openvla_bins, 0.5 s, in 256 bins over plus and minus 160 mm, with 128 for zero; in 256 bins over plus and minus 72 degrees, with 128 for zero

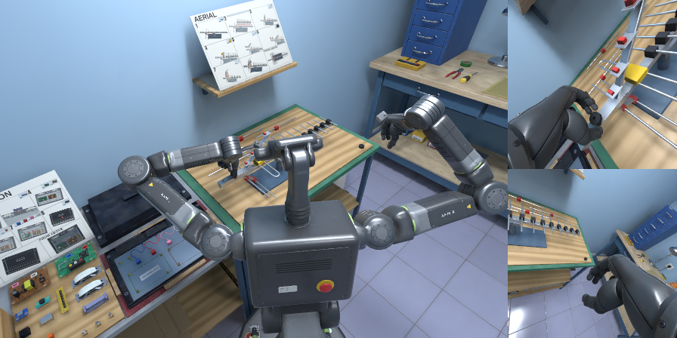R 461 -97 1001, 6 68 73, 3 -73 68, 28, tips 15 25 124, 24 68 125, 7 68 125, -10 40 66, -21 39 60. L -83 12 1179, 6 75 66, 31 61 -73, 33, tips 15 -23 125, 24 -70 125, 6 -71 125, -10 -40 65, -22 -39 58. Base. Camera 1739, -6 -75 -66

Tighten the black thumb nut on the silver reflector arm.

129 128 128 128 128 128 74 128 128 128 128 128 128 128 128 128 128 128 128 128 128 128 128 128 129 122 47 58 53 128 123 128 128 132 128 128 135 128 128 128 129 128 128 128 128 128 128
